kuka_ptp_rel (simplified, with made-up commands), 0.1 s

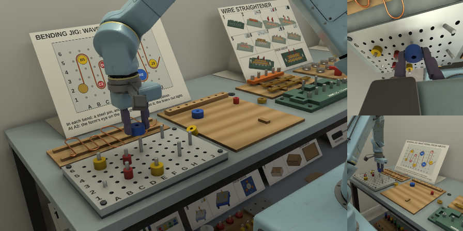R joints -15 34 30 104 -37 56 40, 457 296 80, -1 0 -100, 2 -100 0, 33. Torso joints 458. Camera -156 589 368, 78 -51 -37, -57 -82 -6

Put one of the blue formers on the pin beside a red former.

PTP_REL {A1 -0.17, A2 0.12, A3 -0.16, A4 0.64, A5 0.01, A6 -0.87, A7 0.65}
GRIP(1.5)
